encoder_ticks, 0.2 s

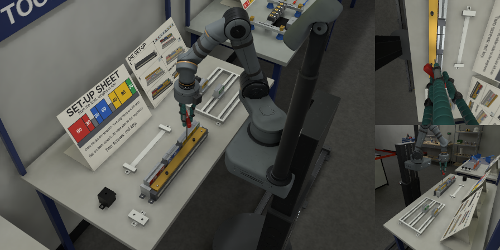R joints 40 -74 12 132 -11 41 -112, 399 46 1073, 1 1 -100, 70 71 1, 27. Torso joints 885. Base. Camera -223 1033 2295, 36 -58 -73, -85 -53 0
2507,1202,2186,3547,1927,2515,776,27,885,0,0,2048

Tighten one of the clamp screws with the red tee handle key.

2537,1202,2189,3579,1938,2481,725,17,885,0,0,2048
